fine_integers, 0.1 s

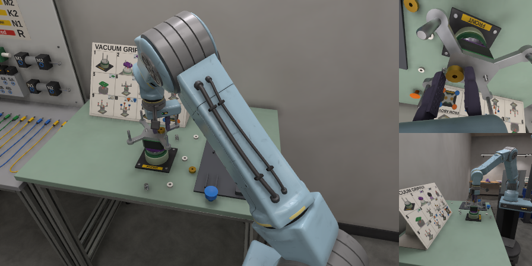R 568 -263 139, 1 0 -100, 65 76 1, 31. Base. Camera 149 262 651, 35 -70 -62, -89 -46 2
56783,-26303,13938,10792,29383,28,3071,0,0,0

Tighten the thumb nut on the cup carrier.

56203,-25935,13853,4502,30935,-25,3070,-3,11,1
